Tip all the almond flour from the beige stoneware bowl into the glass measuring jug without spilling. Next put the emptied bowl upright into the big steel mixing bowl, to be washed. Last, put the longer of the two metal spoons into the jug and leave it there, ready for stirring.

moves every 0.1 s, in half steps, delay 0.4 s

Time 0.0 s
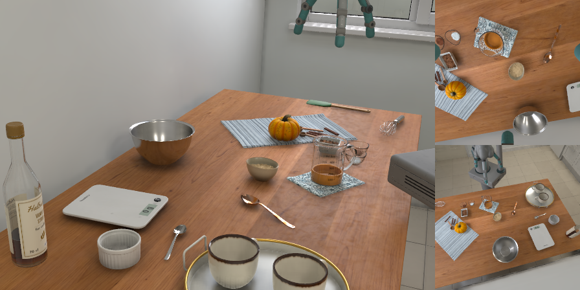C521 R578554585500600500408500461184t500394679i591553679m409553679e681491556

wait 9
Rt500501500i499500500m501500500
R500500500499506503500t500512500i490494500m510494500
R500502500499512503500
R496508501498518505500t500511499i491495499m509495499
R493516503498522507500t500507499i491495499m509495499
R489528504497528510500t500506500i490494500m510494500
R483542505498532511500t500506500i490494500m510494500
R477556507498534511500t500506500i489494500m511494500
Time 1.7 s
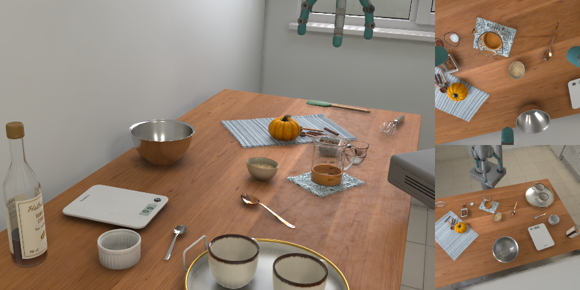C521 R578554585499600499406499467169t500406679i582547679m418547679e681491556

R472566506498534511500t500507500i490494500m510494500
R467576509501534513500t500507500i490494500m510494500
R465584509502532512500t500508500i490494500m511494500
R463590510502532512500t500509500i496497500m504497500
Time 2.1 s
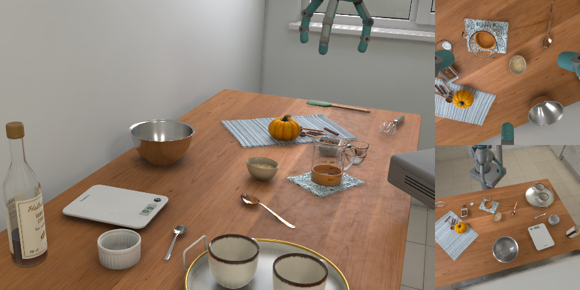C521 R574562586491600499401491488147t500414679i571541679m429541679e683491556

R461594511502532512500t500509500i496498500m504497500
R459594512502532512500t500509500i497498500m502499500
R459596512502530512500t500509500
R459594512505530513500t500505500i489494499m511494499
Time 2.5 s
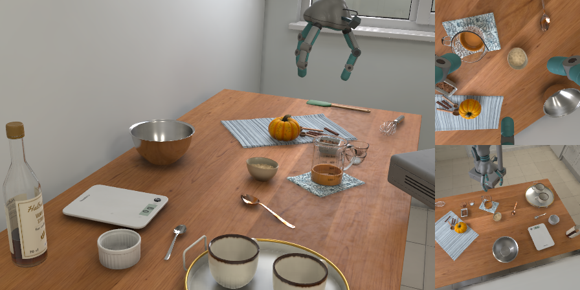C521 R566579588484599502402483513122t500423679i559534679m442534679e680492556

R462596513507530512500t500504500i499500500m501499500
R462596513506530510500t500509499i490495499m510494499
R462596513506530510500t500501500i504503500m496503500
R462594513506526510500i504502500
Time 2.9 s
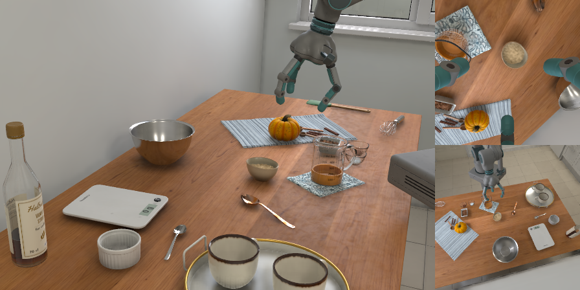C521 R557600591477597509410476536110t500434679i555532679m444532679e671493557

R465592514505522509500
R471584513503514507500
R475570514502506506500
R481550512
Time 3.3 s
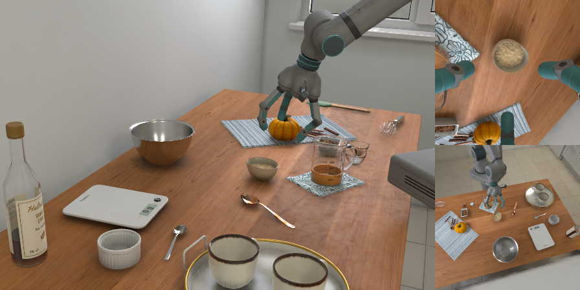C521 R549621594474595519422468554099t500439678i550529678m450529678e658497558

R488534509
R493516505
R499506503500500500500
hold
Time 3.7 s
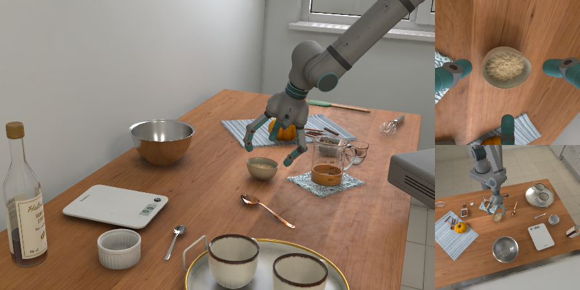C521 R543638597473594523429465561107t500436679i555532679m445532678e644503559

hold
R495512504
R490526508
R487536511
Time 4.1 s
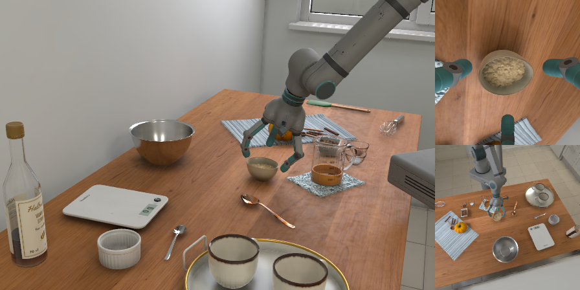C521 R542641598473593523429464561107t500436679i555532679m445532678e640505560

R485536512
R487532511
R490524508
R495514504
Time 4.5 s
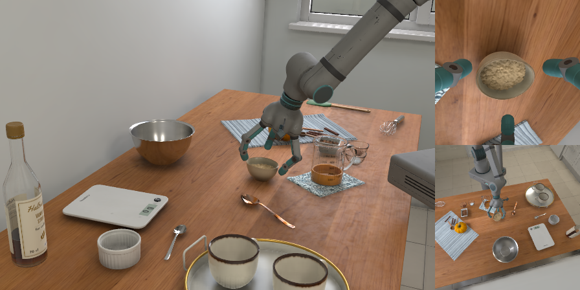C521 R540645600473593523429464560107t500436679i555532679m445532678e638507560

hold
hold
hold
hold
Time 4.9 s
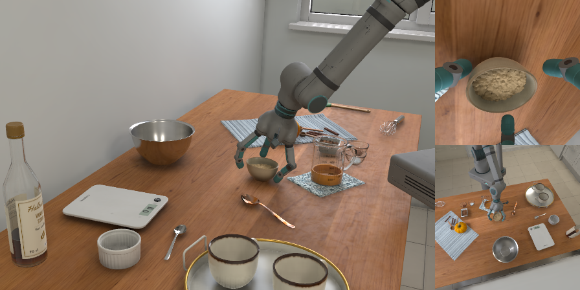C521 R538652602473593523429464560107t500436679i555532679m445532678e632511562

Rt500505500i496497500m504497500
hold
Rt500505500i496498500
Rt500505500i496498500m504498500
Rt500505500i496498500m504498500
Rt500499500i496498500m504498500
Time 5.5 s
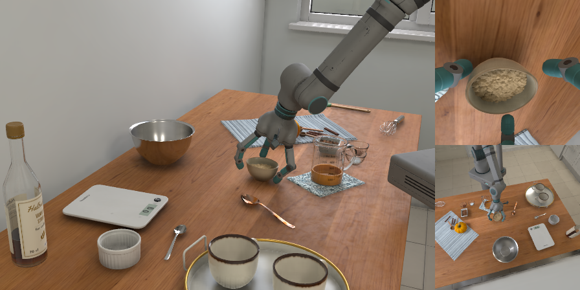C521 R538652602473593523429464560103t500439679i553531679m447531678e632511562

Rt500498500i496498500m504498500
Ri496498500m504498500
Ri496498500m504498500
Ri496498500m504498500
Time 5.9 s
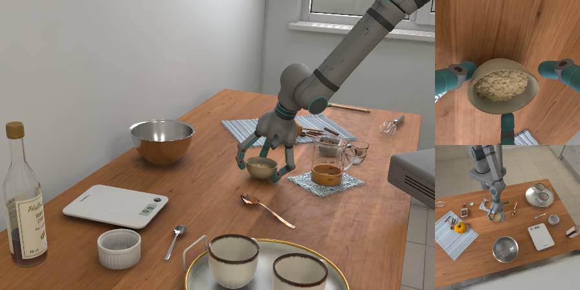C521 R538652602473593523429464560093t500444679i549528679m451528678e632511562

Ri496498500m504498500
Ri496498500m504498500
Ri496498499m504497500
Rt500502500i499499500m501499500
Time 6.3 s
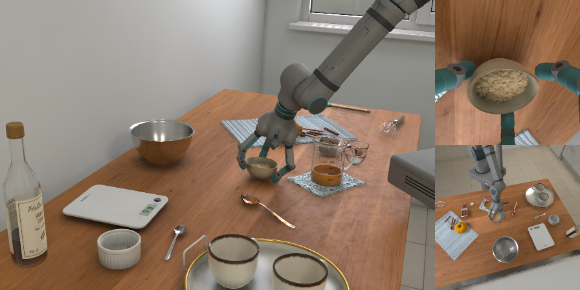C521 R538652602473593523429464560088t500442679i545526679m456526679e632511562

Rt500507499i493496498m507496498
Rt500513498i485492496m514492496
Rt500516496i480489493m519489493
Rm519489493
hold
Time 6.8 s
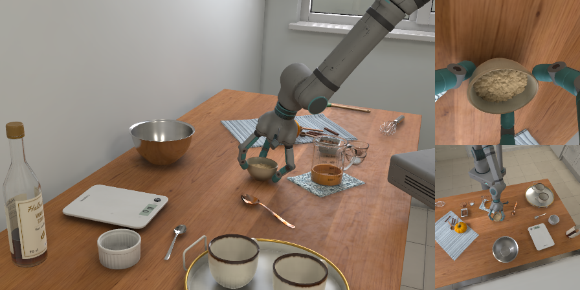C521 R538652602473593523429464560084t500442679i542524679m458524679e632511562

Rt500514497
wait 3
R500496500
hold
hold
R501498502
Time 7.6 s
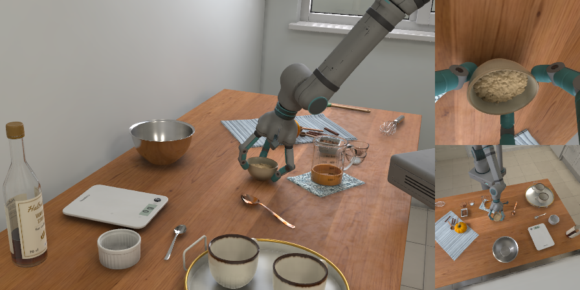C521 R538652602473593523429464560079t500445678i540523678m460523678e632511562

hold
hold
R502484499
R504464499500502500500m519491493
R507444495500508500500
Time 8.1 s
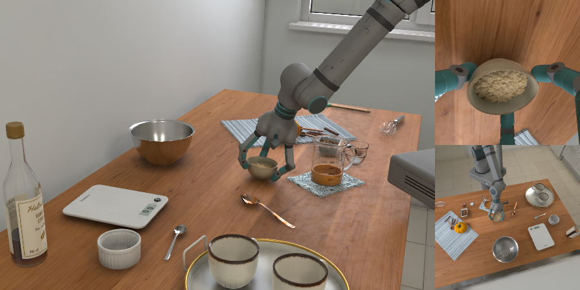C521 R538652602473593523429464560079t500445678i540523678m460523678e632511562

R512436493500514500500
R515440494500524500500
R519452493500534500500
R518462491499536498500
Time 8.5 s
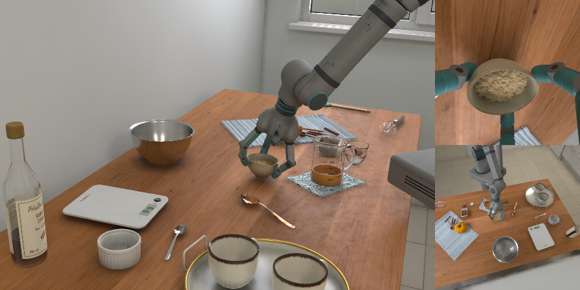C521 R538648602473593523429464561079t500445678i540523678m460523678e634510562

R516466492499536498500
R516472492499536498500
R519472493499536498500
R520474492497536497500i480490493m518490494
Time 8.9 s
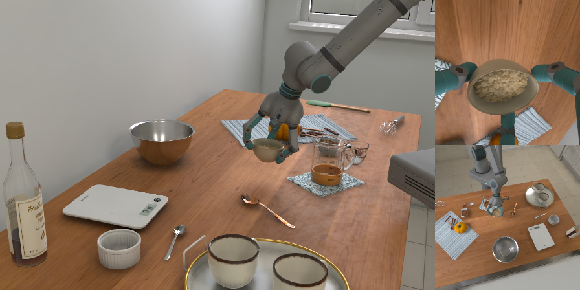C521 R542636601477593528441464572079t500445678i540523678m460523678e642505559

R519474493493536498500
R519478493490536497500
R521478494490536497500
R521480494489534498500
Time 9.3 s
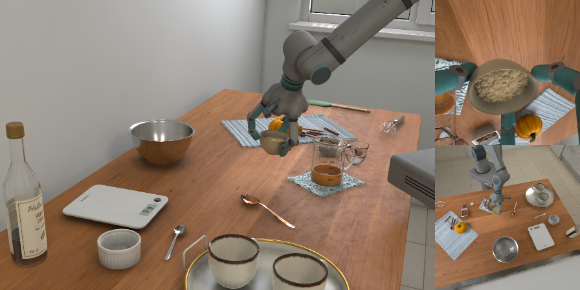C521 R546629599486593533463465586079t500445678i540523678m460523678e644503558

R521480494487532499500
R522484496485534499500
R522484496485534499500t500517497i479488493m521488493
R522484496486534501500
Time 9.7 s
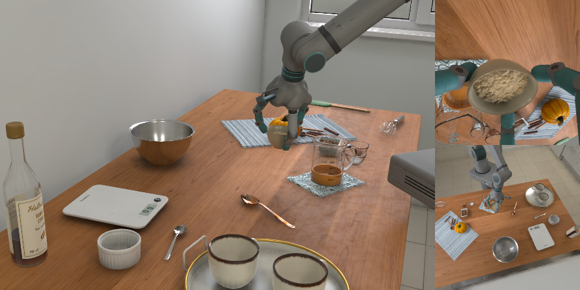C521 R551624597496595529487470595079t500445678i540523678m460523678e645502558

R522486496486534501500
R523488498486534501500
R522490496486532503500
R522490496487532505500
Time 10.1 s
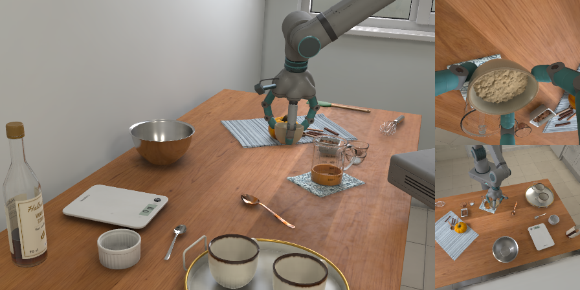C521 R556621596502598519512481597079t500445678i540523678m460523678e647501559

R522490496487534505500
R521492498488534507500
R521494498488532507500
R520496496488532507500
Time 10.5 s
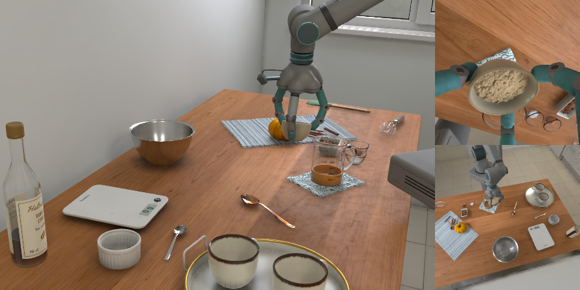C521 R561619594503600508537491593079t500446679i540524678m460523678e650500560

R519496499490534508500
R517496500491534510500
R517498500491534510500
R515500501491532510500
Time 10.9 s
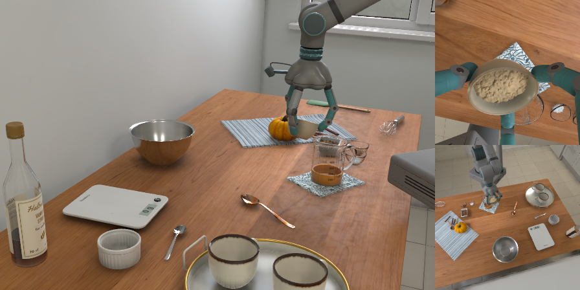C521 R565617593499600498559502581079t500446679i540524678m460523678e655498561

R513502501492532512500
R513502501494528511500
R509500501495524508500
R504500500496518506500
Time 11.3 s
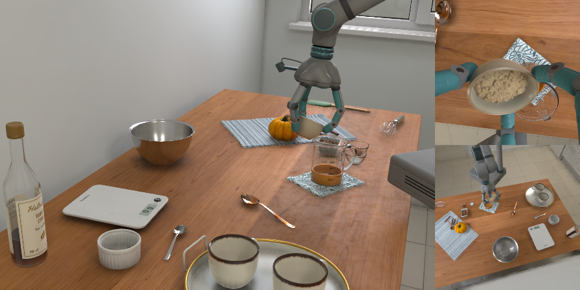C521 R569617593490599492577512562079t500446679i540524678m460523678e662496560

R504500500498512505500
hold
hold
hold
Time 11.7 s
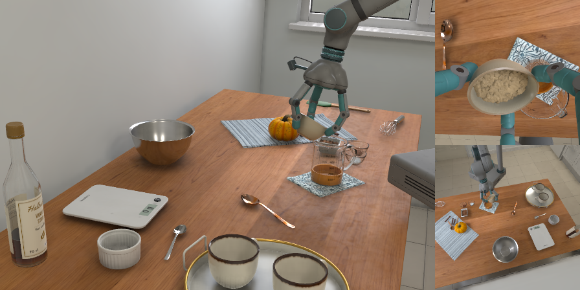C521 R571617593481598490587522543079t500446679i540524678m460523678e668496559

hold
hold
R503500501498500505500
R505500502495500510500
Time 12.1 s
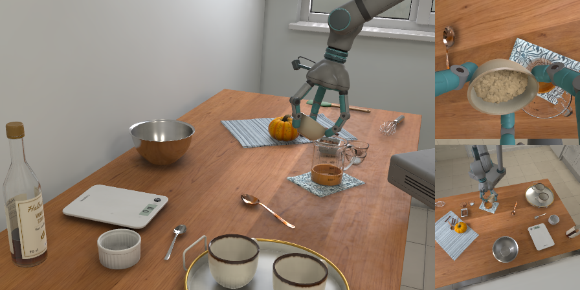C521 R571617593478597490589524538079t500446679i540524678m460523678e670496559

R510502503492500518500
R513502506490500525500
R516502507487500528500
R516502509486500531500
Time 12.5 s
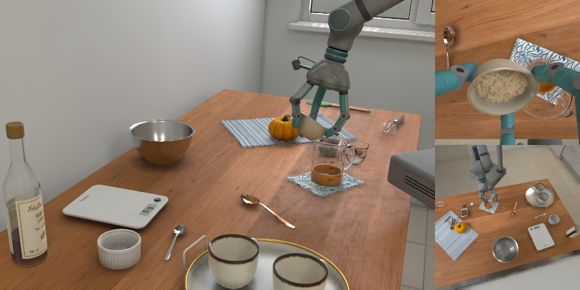C521 R571618593476597490589526538079t500446679i540524678m460524678e670495559

R518504508485500534500
R518504508485500534500
R516500507486500531500
R513500506488500530500
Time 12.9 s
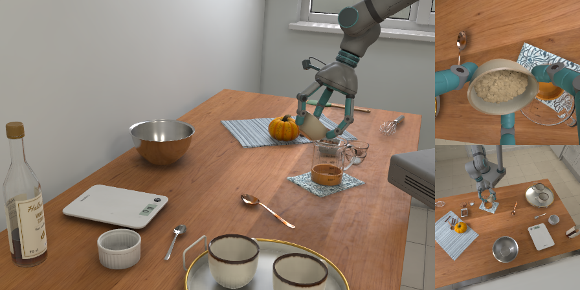C521 R573618594460590483583543536079t500446679i540524679m460524678e676496557

R510500505489500528500
R510498505488500524500
R510498503489498521500
R510500503491498521500
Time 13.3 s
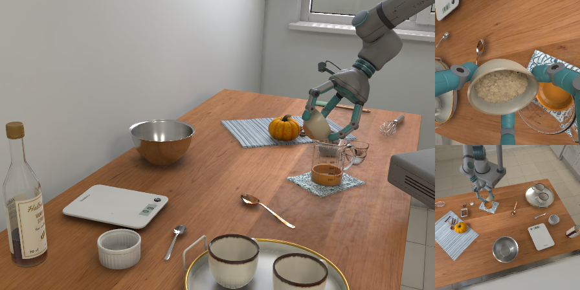C521 R576618595440576474569566530079t500446679i540524679m460524678e678498557

R510500503491500521500
R510500505491500521500
R508500503491500521500
R508500503491500521500
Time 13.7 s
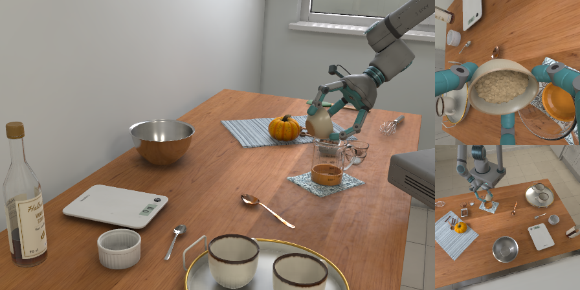C521 R578618596427560469556580524079t500446679i540524679m460524678e676500559

R510500503491500521500
R510500505491500521500
R510502503491500521500
R508502503491500521500
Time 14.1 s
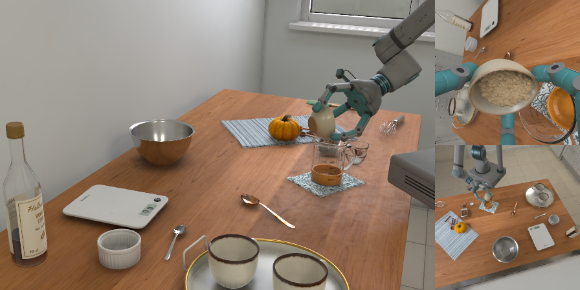C521 R579617597418546465542589518079t500446679i540524679m460524678e673503564

R508500503491500521500
R510500503491500521500
R510500505491500521500
R508498505491500521500
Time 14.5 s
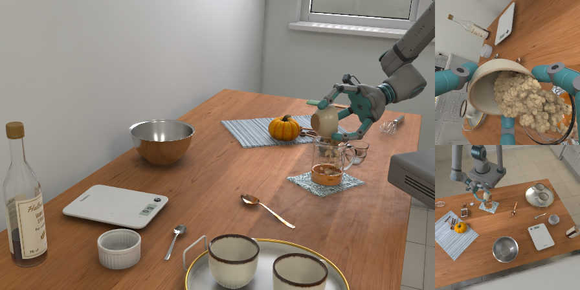C521 R581617597413531462528595512079t500446679i540524679m460524678e669507572

R510496503491500521500
R510492503491500521500
R510488505491500521500
R510488505491500521500
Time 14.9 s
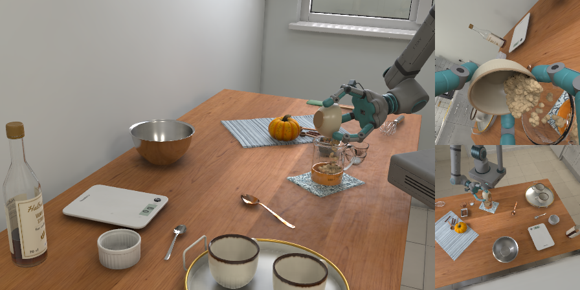C521 R583616598409514461513599506079t500446679i540524679m460524678e667512582

R510488505492500523500
R510488503490500523500
R510488503490500523500
R510488505490500525500
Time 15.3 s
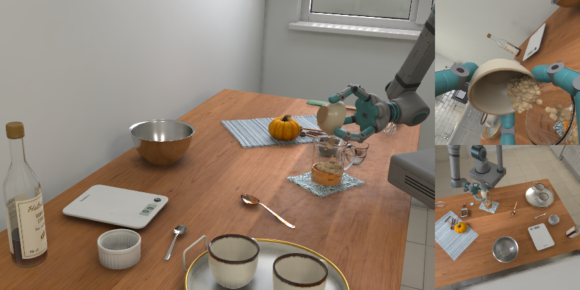C521 R585614599408497460498600499079t500446679i540524679m460524678e665518590

R510488505490502523500
R510488503489500521500
R508492503492500518500
R505494502495500515500
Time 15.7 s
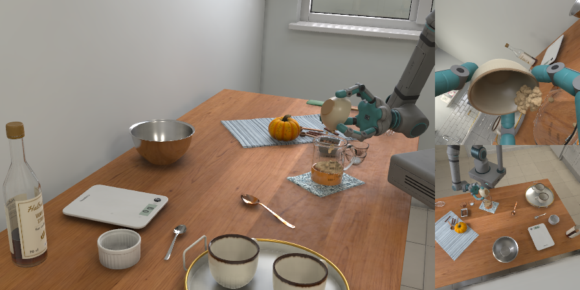C521 R588611600410479461481598492079t500446679i540524679m460524678e663525597

hold
hold
R500498500502500495500
R500494500504500488500
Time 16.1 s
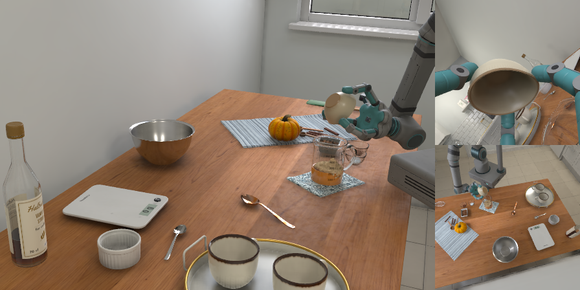C521 R590608601415463463466593485079t500446679i540524679m460524678e661532603

R496492501507500480500
R494490502511500474500
R491490504514500469500
R487488505515500466500
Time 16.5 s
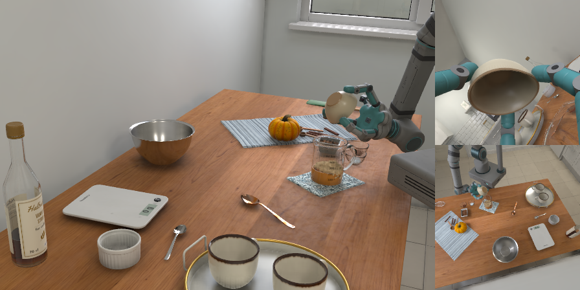C521 R590608601415461464464592485079t500446679i540524679m460524678e660533603

R479488506515500466500
R474488506514500464500
R469488508516500464500
R465488509516500464500
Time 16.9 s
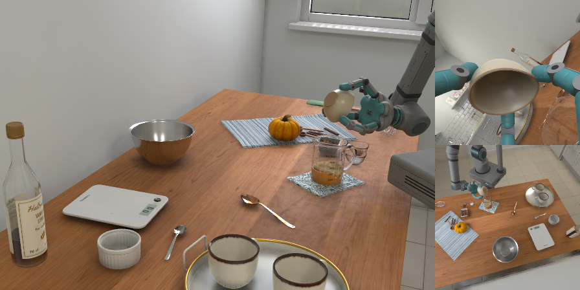C521 R589606602410480462482598492079t500446679i540524679m460524678e665521595

R461488509516500464500
R457490510514500464500
R453490512514500464500
R451490513516500464500
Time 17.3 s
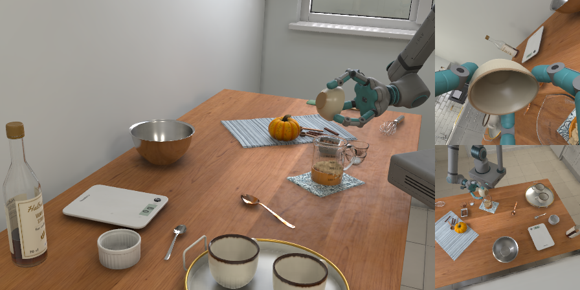C521 R583605603408509461508600503079t500446679i540524679m460524678e669509579

R447490512517498466500
R443490514517496466500
R441492514517492466500
R439492515516490468500
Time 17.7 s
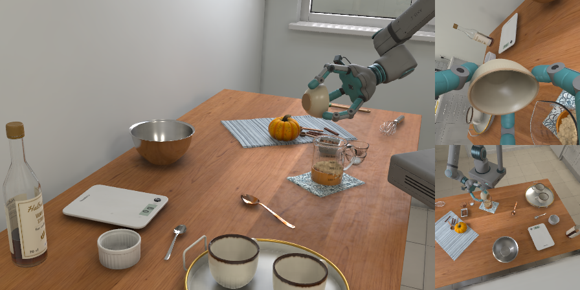C521 R574605605415537463534593514079t500446679i540524679m460524678e671502568

R437494514516488468500
R437494514518484469500
R441496514517482472500
R443496514518480474500
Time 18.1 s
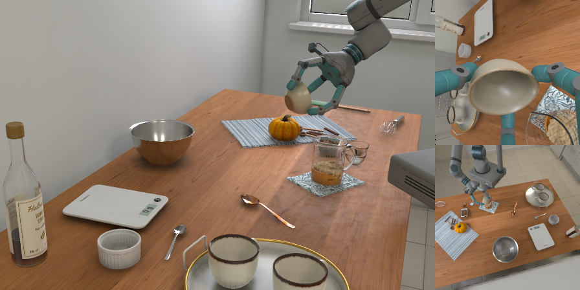C521 R562604608429562466556578527079t500446679i540524679m460524678e668499566

R442498512518478476500
R444498511519476478500
R447500512518474480500
R445498513519474482500
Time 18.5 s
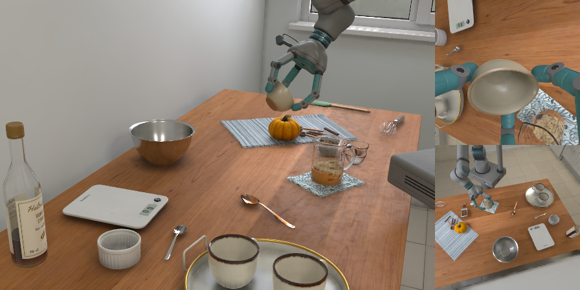C521 R549604611450580468568559543079t500446679i540524679m460524678e656500571

R446500510521474481500
R445500508521474483500
R446500510522474485500
R446502510522474485500
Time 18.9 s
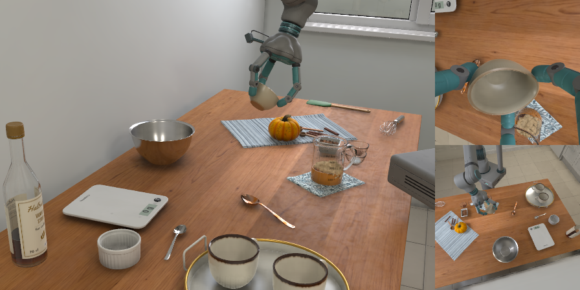C521 R538604614471592473567540563079t500446679i540524679m460524678e641505575

R446502510525474486500
R448504510525474488500
R447502508525474488500
R448504510526474490500
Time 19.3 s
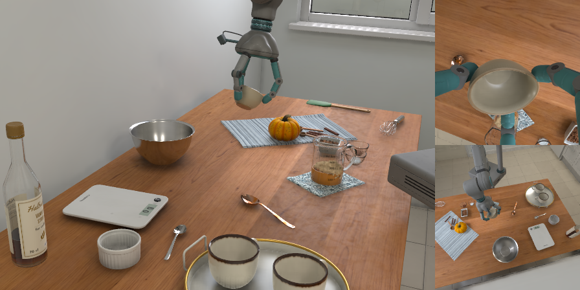C521 R526604617489598484557520580079t500446679i540524679m460524678e626514576

R448504510527474492500
R450502509525474492500
R450504509526474494500
R450506509528474495500
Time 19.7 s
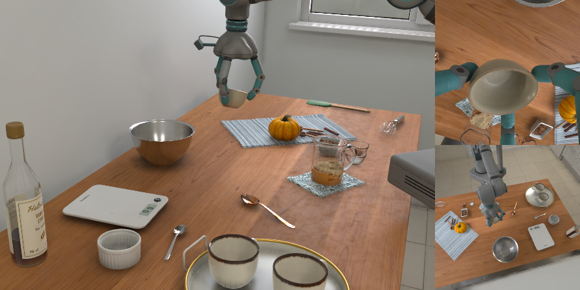C521 R515605620501600501540499591079t500446679i540524679m460524678e612525575

R449506507527472498500
R450508509525470499500
R449506511523470499500
R449510511523468499500
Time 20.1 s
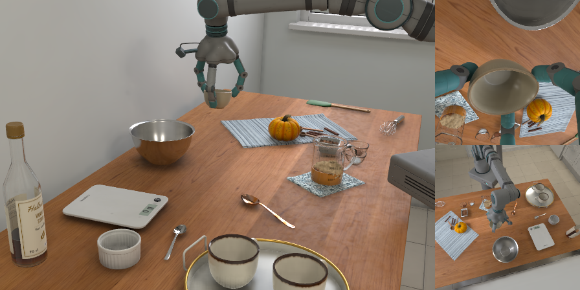C521 R504606622505598521521479595079t500446679i540524679m460524678e602536571

R449508511520466503500
R446508510517464504500
R448510514512464504500
R449512513508464503500
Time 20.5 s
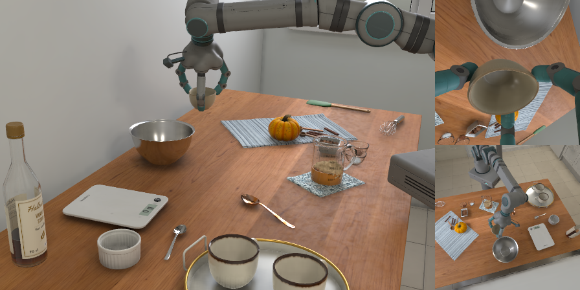C521 R493607625500592539500461592079t500446679i540524679m460524678e596545567

R454510514506462504500
R456510513503460503500
R459510512501460502500
R462514513498462501500
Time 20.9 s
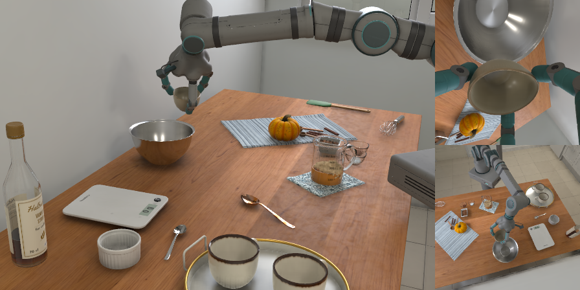C521 R481610628487586549477449583079t500446679i540524679m460524678e595550566

R468514510499462503500
R472514511501462502500
R477514507500462500500
R483518507500462500500
